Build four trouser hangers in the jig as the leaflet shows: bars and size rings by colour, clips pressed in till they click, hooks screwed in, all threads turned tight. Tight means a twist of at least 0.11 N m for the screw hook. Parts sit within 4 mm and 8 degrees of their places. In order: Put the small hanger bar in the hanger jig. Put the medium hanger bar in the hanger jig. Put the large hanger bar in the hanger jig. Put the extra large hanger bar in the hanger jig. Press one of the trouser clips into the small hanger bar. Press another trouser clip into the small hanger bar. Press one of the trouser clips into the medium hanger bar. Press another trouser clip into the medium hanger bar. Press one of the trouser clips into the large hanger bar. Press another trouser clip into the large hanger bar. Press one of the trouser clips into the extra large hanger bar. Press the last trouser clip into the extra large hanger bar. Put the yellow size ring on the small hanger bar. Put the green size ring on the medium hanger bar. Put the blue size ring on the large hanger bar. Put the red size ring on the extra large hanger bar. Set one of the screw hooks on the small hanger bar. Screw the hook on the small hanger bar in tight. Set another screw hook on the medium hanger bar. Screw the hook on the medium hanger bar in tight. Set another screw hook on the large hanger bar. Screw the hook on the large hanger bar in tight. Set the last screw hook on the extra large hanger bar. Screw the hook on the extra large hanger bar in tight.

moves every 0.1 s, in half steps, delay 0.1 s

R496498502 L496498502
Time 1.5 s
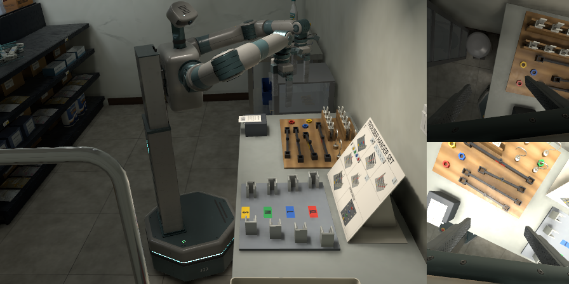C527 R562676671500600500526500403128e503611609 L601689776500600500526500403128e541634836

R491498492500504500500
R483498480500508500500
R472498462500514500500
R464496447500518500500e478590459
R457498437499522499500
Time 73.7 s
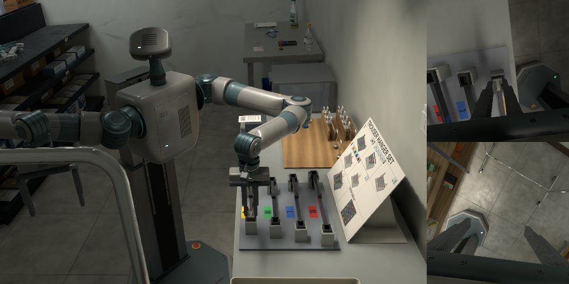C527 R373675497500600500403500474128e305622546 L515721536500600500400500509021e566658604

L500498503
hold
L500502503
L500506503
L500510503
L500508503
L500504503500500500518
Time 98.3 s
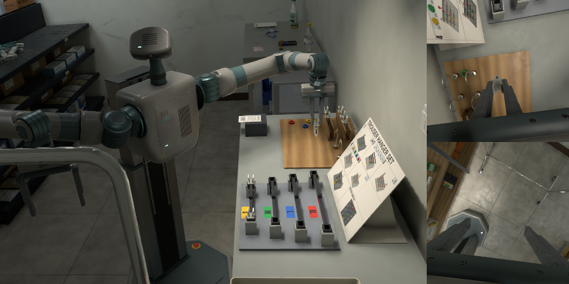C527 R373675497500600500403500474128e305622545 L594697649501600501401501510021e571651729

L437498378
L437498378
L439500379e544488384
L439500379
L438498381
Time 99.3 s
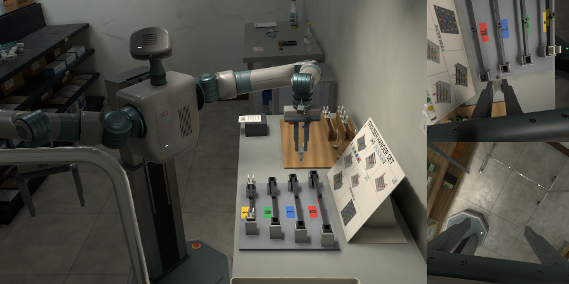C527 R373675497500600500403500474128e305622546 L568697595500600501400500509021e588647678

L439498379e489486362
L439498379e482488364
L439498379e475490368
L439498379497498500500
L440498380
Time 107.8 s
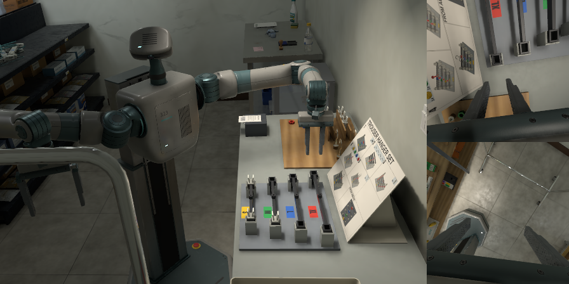C527 R373675497500600500403500474128e305622546 L586710615500600500400500509039e586653696

L570498620
L570498620
L570500620
L568500619499502499500
L568500619
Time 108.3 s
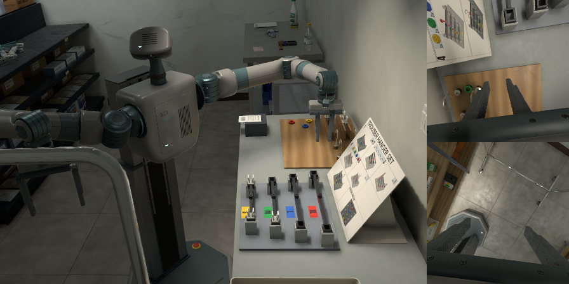C527 R373675497500600500403500474128e305622546 L602710640499600500400499509039e577654719

L570498620
L570498620501500499500
L568498619
L568498619
L568500619
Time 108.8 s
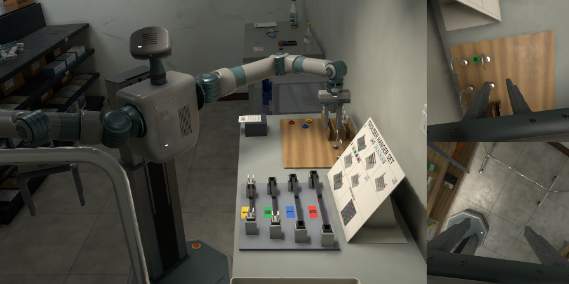C527 R373675497500600500403500474128e305622546 L617710666499600499401499510039e569654733

L570500620
L570500620
L570498620
L567500618
L563502612
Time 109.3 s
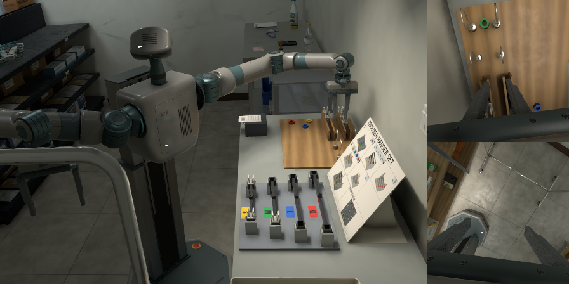C527 R373675497500600500403500474128e305622546 L633711692499600499401499510039e564654740

L560506604
L549510583
L536512562
L522514538
L511512521
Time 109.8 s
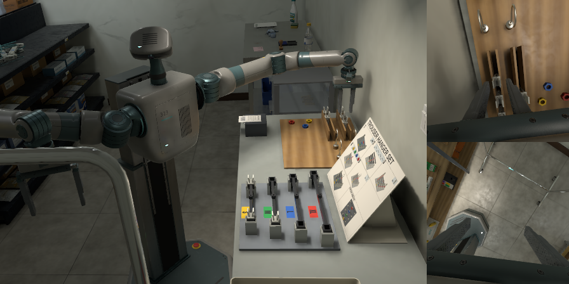C527 R373675497500600500403500474128e305622545 L644713711499600499401499510039e564654739

hold
L500502503501502499500
hold
hold
hold
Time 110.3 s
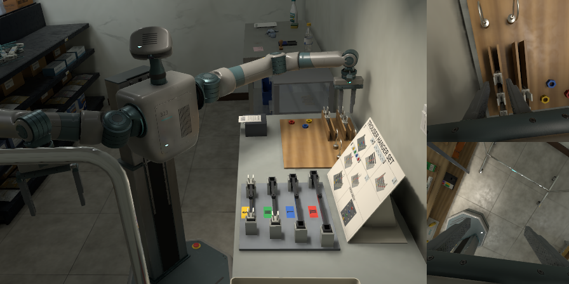C527 R373675497500600500403500474128e305622546 L645715713500600500401500511039e565654738

hold
hold
L496496496
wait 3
L497508500
L496520502
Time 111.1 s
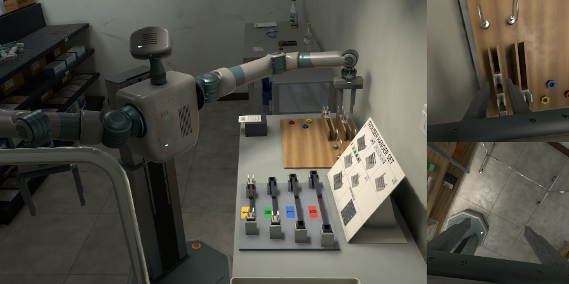C527 R373675497500600500403500474128e305622546 L645714713500600500401500511039e565654738

L496536502
L496546502
L497544500
L497536500
L497524500
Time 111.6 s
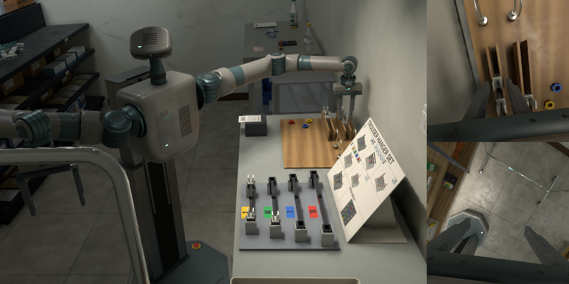C527 R373675497500600500403500474128e305622545 L645723713500600500401500511039e564655739

L497514500
L497506500
hold
hold
L500498500500500500460
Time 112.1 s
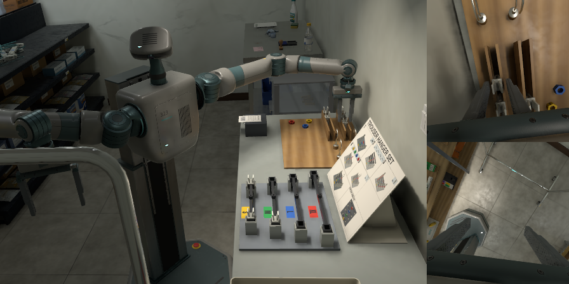C527 R373675497500600500403500474128e305622546 L645726713500600500401500511039e564656739

hold
hold
hold
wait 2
L497482500
L497460500
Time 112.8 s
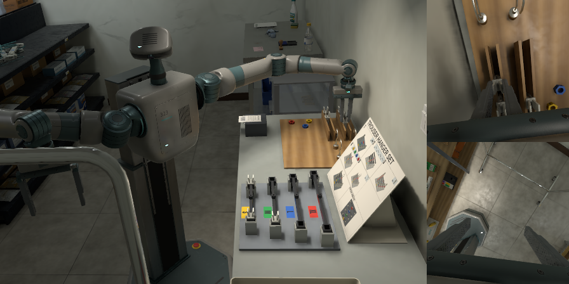C527 R373675497500600500403500474128e305622546 L645726713500600500401500511021e564656739

L497424500
L496396499
L485378487
L471380472
L448404444
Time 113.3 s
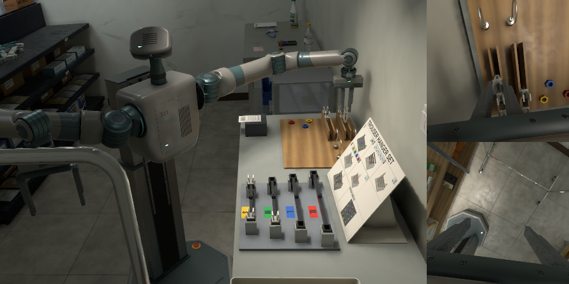C527 R373675497500600500403500474128e305622546 L644710712500600500401500511021e564654739

L429436421
L413466405
L409486398499498501500
L406496395
L406500395
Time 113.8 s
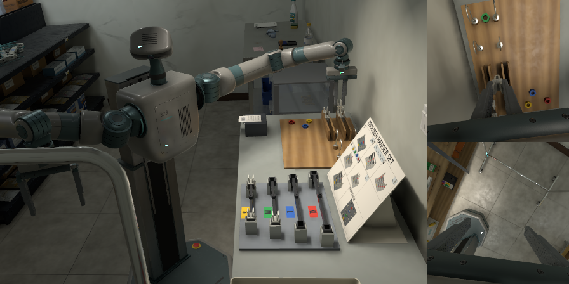C527 R373675497500600500403500474128e305622545 L630696696501600501401501511021e562652741

L406500395
L404500394
L404500394
Re500500500 L404500394e525498469
L406500395
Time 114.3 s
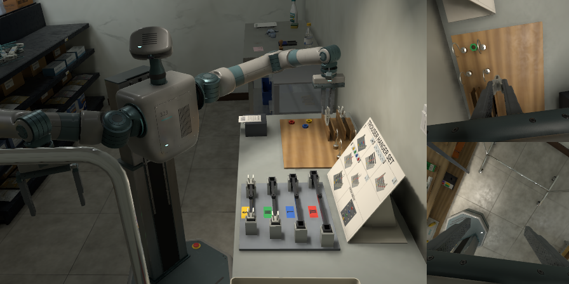C527 R373675497500600500403500474128e305622545 L611696673501600501400501510021e564653740

L406500395
L404502394
L404502394
L406500395500498503500
L406500395
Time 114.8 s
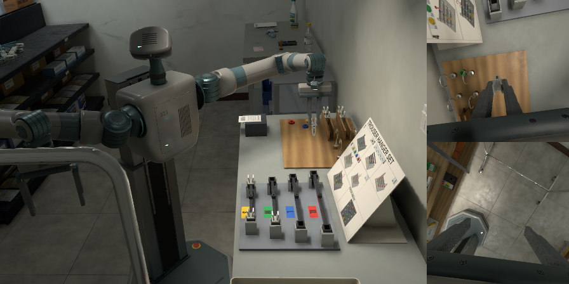C527 R373675497500600500403500474128e305622546 L591696650501600500400501510021e572653729

L406500395e548498404
L406500395e548494395
L406500395e546494388
L407500397e542496377
L407498397e536488369
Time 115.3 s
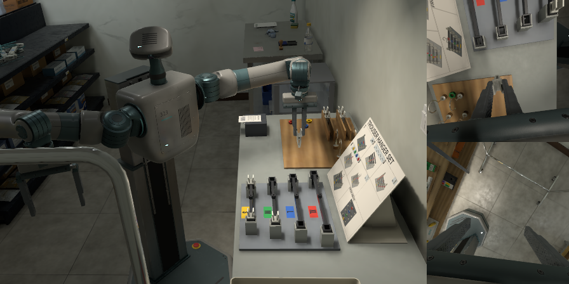C527 R373675497500600500403500474128e305622546 L571697627501600501400501509021e582652707

L407500397e529472371
L407502397499500501500e522472367
L410506399e513476365
L416518407
L427532419
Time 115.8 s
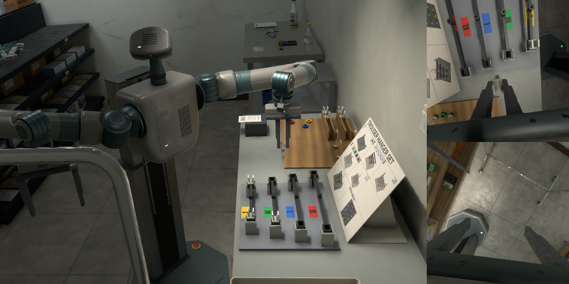C527 R373675497500600500403500474128e305622546 L551697604500600501400500509021e588648677

L447540442
L467542465
L485534487
L494524498
hold
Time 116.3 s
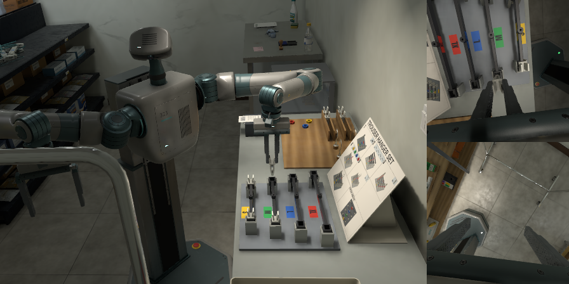C527 R373675497500600500403500474128e305622546 L540705591500600501400500509021e588651660

hold
hold
hold
hold
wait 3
L500500506
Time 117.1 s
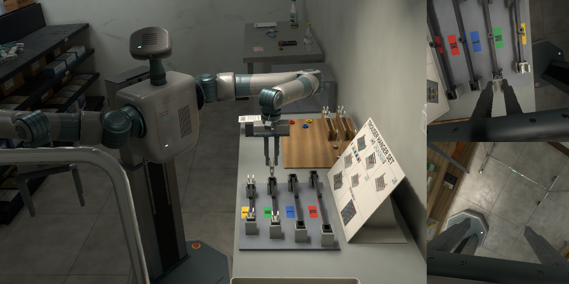C527 R373675497500600500403500474128e305622546 L540707591500600500400500509021e588652660

hold
hold
hold
hold
L500508503
L500516503
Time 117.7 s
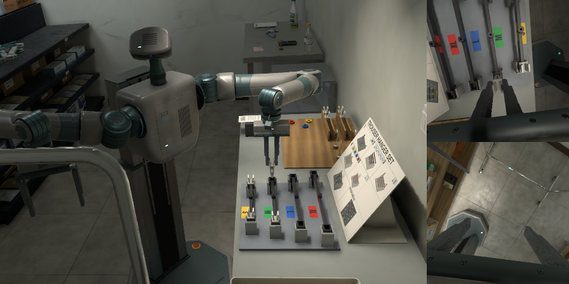C527 R373675497500600500403500474128e305622546 L540707592500600500400500509021e588652660

L500524503
L500526503
L500518503
hold
hold
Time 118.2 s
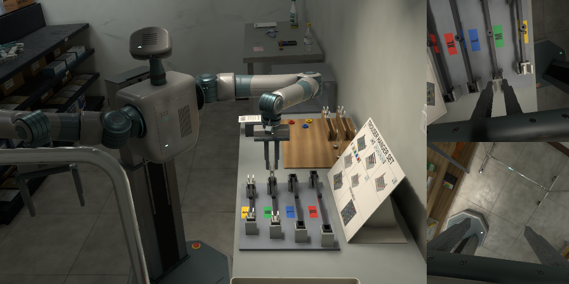C527 R373675497500600500403500474128e305622546 L540712592500600500400500509021e588655661

hold
L500508503
L500518503
L500532503
L500542503
L500546503
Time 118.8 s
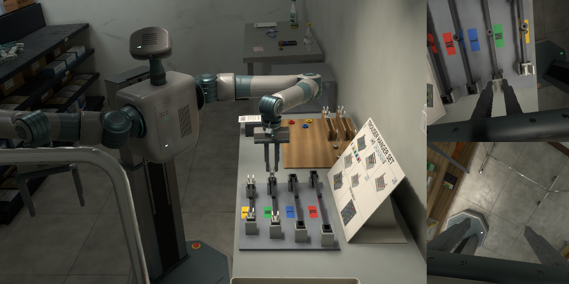C527 R373675497500600500403500474128e305622546 L540714592500600500400500509021e588657661

L499542504
L500532503
L500528503
L500522503
L500524503
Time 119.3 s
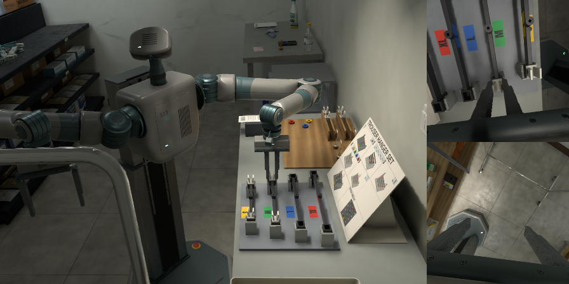C527 R373675497500600500403500474128e305622546 L540723592500600500400500509021e588662661

L500524503
L500522503
L500514503
L499504504500500500500
L499494504
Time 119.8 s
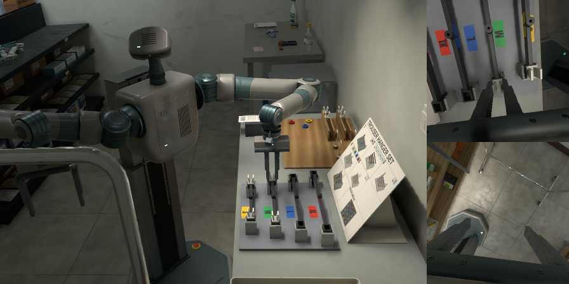C527 R372675497500600500403500474128e305622545 L540723592500600500400500508021e588662661

L499488504
L499486504
hold
hold
hold
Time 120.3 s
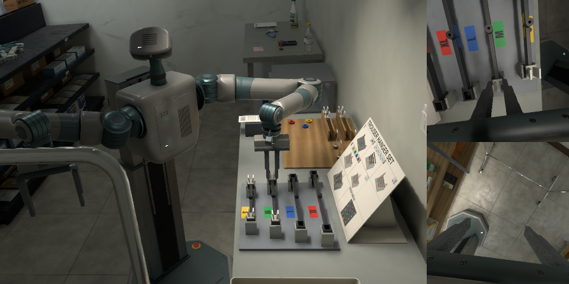C527 R373675497500600500403500474128e305622546 L540721592500600500400500508021e588662661

hold
L500504503
L500508503
L500510503
L500508503500500500518
hold
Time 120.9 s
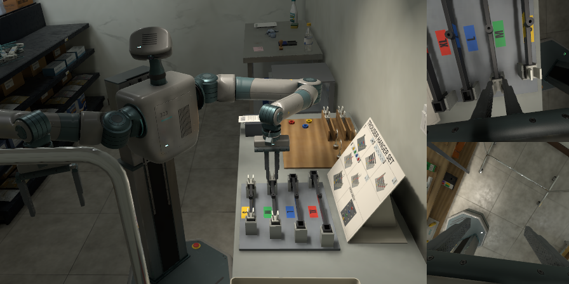C527 R373675497500600500403500474128e305622546 L540723592500600500400500508024e588662661

hold
hold
L500496503
L500482503
L500464506
L511440518
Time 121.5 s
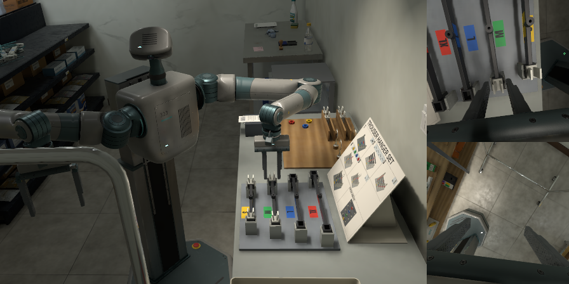C527 R373675497500600500403500474128e305622546 L541722592500600500400500508039e588662661

L529424534
L552438562
L572462585e500472620
L583484603
L585494610
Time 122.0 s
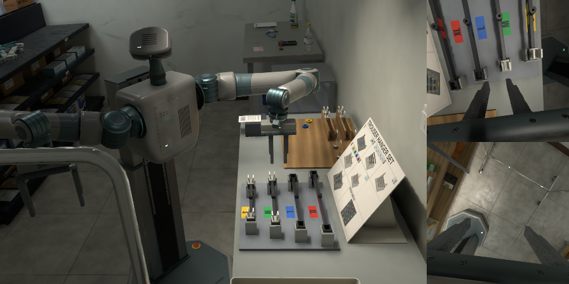C527 R373675497500600500403500474128e305622546 L550710602500600500400500508039e589655674

L581498614
L578500614
L575500617
L572500617
L570500620500502500500
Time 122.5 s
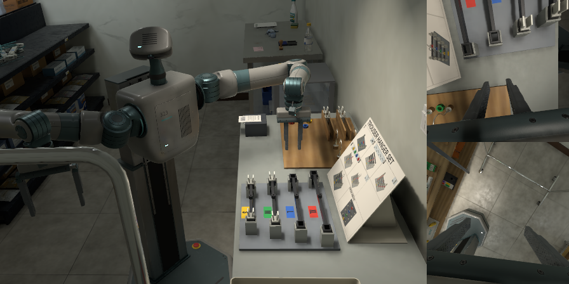C527 R373675497500600500403500474128e305622546 L568710627500600500400500508039e583655707

L567500621
L567500621
L568500619
L568500619
L568500619
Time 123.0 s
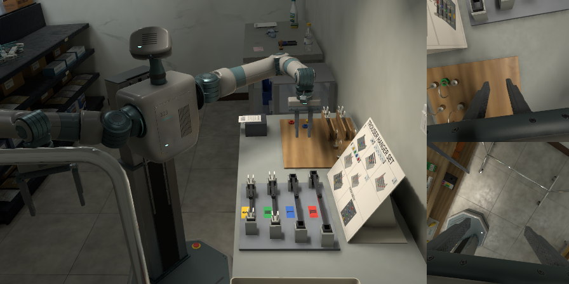C527 R373675497500600500403500474128e305622546 L583710653499600499400499509039e568654733

L567498621
L567498621
L568498622
L567500621e452496545
L567500621e458498538
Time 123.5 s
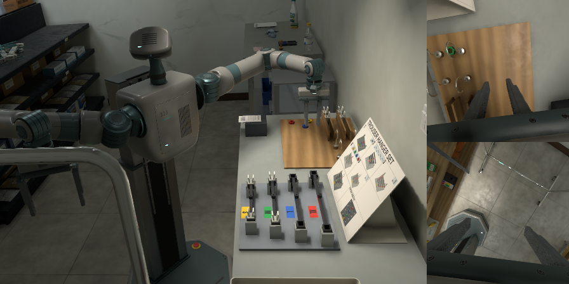C527 R373675497500600500403500474128e305622545 L598710679499600499400499509039e555652749

L568500619501502499500e465502530
L568500619
L568500619
L567500621
L567500618
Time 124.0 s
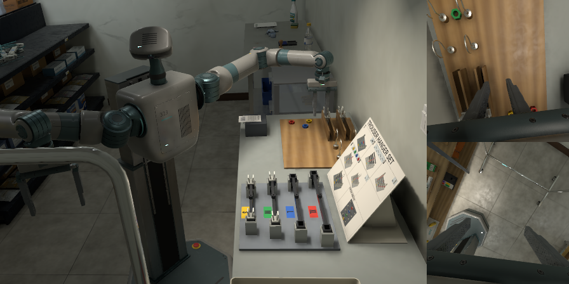C527 R373675497500600500403500474128e305622545 L613711705499600499401499510039e547651756

L563504612
L559506603
L548510585
L536512562
L522514536
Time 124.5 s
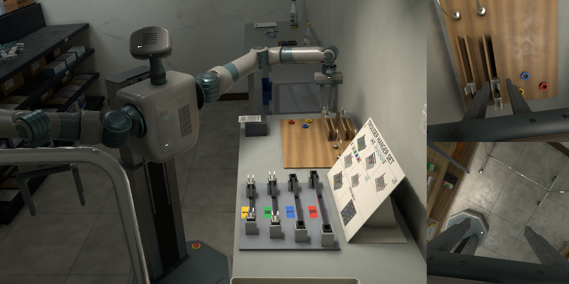C527 R373675497500600500403500474128e305622545 L626712727499600499401499510039e547651756

L511514518
hold
hold
hold
hold
hold
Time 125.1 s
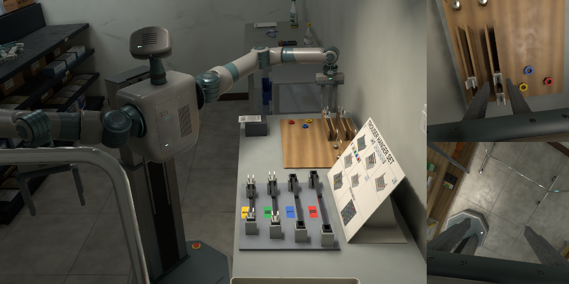C527 R373675497500600500403500474128e305622545 L628714731499600500401499510039e547651755

hold
L497498497
hold
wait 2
L496508499
L496520499
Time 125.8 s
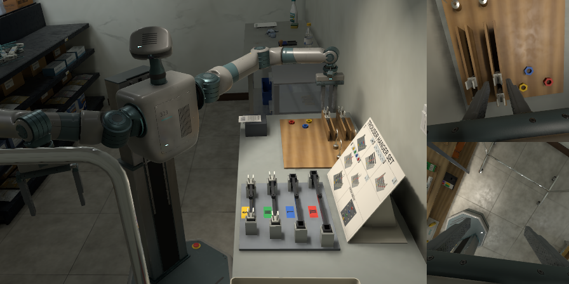C527 R373675497500600500403500474128e305622545 L628715730500600500401500510039e547651755

L497536500
L499544499
L499544499e497508503
L497536500
L499524499
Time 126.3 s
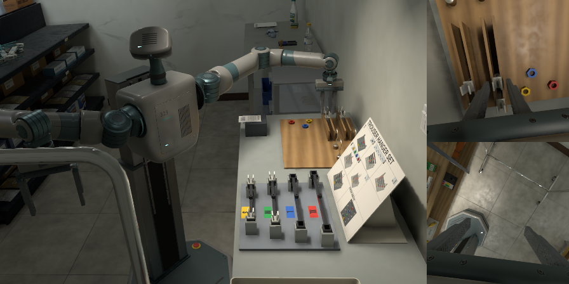C527 R373675497500600500403500474128e305622545 L628723730499600500401499510039e547651755

L497514500
hold
L499502501
hold
L499498501501500499460
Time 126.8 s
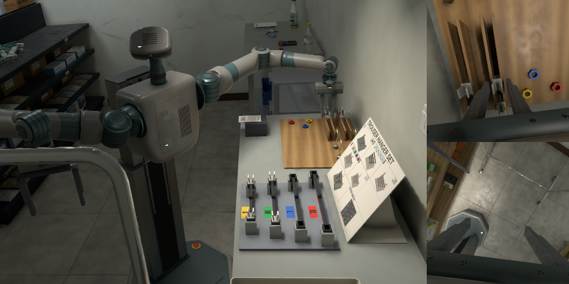C527 R373675497500600500403500474128e305622545 L628726730499600500401500510039e547652755

L499498499
hold
hold
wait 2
L497482500
L497460500
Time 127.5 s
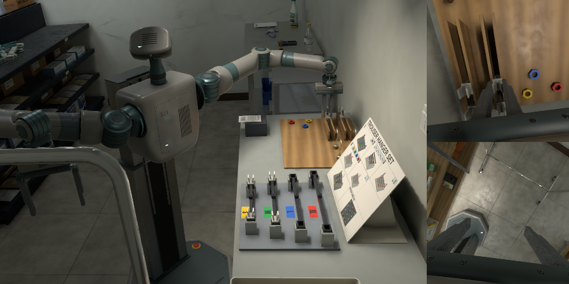C527 R373675497500600500403500474128e305622545 L628726730500600501401500510021e547652755

L499424501
L497396497
L492380485
L485380463
L473406431
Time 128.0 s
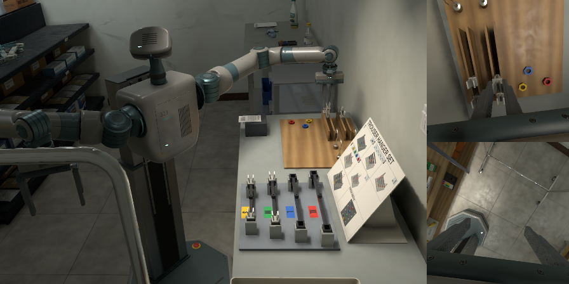C527 R373675497500600500403500474128e305622545 L627710729501600500401501510021e547651756

L464436402
L457466382499500501500
L454484374
L452494370
L451498368
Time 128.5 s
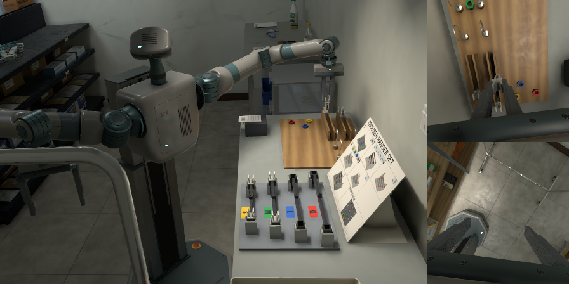C527 R373675497500600500403500474128e305622545 L620697709501600501401501510021e551651753

L452500367
L451500368
L452500367
L451500368
Re500500500 L452500370e556502434
